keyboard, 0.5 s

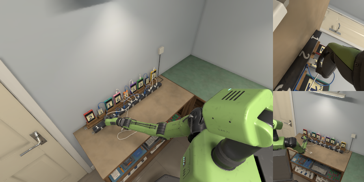R -271 969 665, -49 21 85, -87 -2 -50, 0, tips 16 39 107, 19 49 108, 7 46 62, -10 44 56. Base. Camera 1041, -2 72 70, 100 3 0

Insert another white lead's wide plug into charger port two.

> a1 r5 w1 thumb -4 -30 16 index -7 32 17 middle 0 -1 10 ring 0 -3 7
